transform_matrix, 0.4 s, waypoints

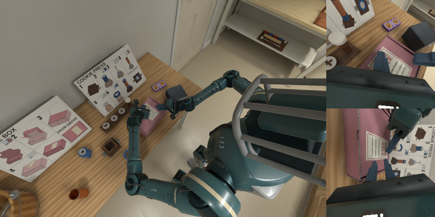R 494 -22 115, 71 42 -56, 47 30 83, 20. L 572 33 96, 40 -66 -64, -85 -53 2, 0. Base. Camera 191 314 1002, 28 -35 -89, -72 -69 5
right matrix: -0.516 0.472 0.715 0.494 0.856 0.302 0.419 -0.022 -0.018 0.829 -0.560 0.115; gripper: 0.020
left matrix: 0.347 -0.848 0.400 0.572 -0.532 -0.530 -0.660 0.033 0.772 0.016 -0.635 0.096; gripper: 0.000
base: 0.000 0.000 0.000

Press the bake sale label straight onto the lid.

right matrix: -0.583 0.502 0.639 0.503 0.812 0.358 0.460 -0.031 0.002 0.787 -0.617 0.096
left matrix: 0.352 -0.848 0.397 0.571 -0.537 -0.530 -0.657 0.034 0.767 0.018 -0.642 0.093
